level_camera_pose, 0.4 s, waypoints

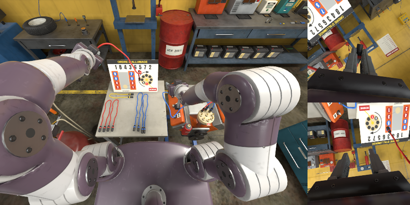R 107 514 458, -16 55 82, -98 0 -19, 50. L -272 323 482, -17 41 90, -70 -69 18, 14. Base. Head 0 57. Camera 1746, 0 84 54, 100 0 0
R527629365484555582402500481050 L432581371483541590430431518014 B500500500 E500500

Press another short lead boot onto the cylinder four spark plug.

R527629365484555582402500480050 L432573372483531593434426513000
